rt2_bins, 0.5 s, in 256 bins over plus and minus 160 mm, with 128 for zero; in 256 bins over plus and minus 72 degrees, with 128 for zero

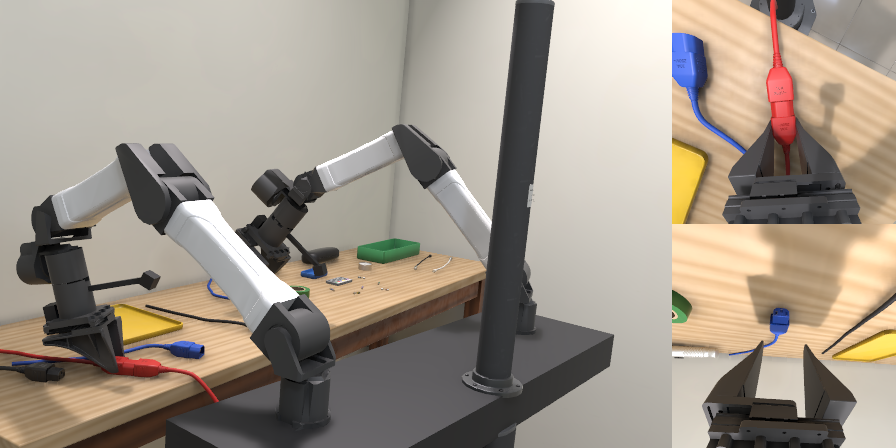R 580 -115 66, 57 17 -80, -23 97 4, 54. L 456 311 16, -21 -15 -97, -60 80 0, 29. Camera -497 936 439, 63 -76 -15, -76 -64 7

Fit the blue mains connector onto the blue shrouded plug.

0 136 122 125 122 124 125 71 127 128 128 128 128 128 71
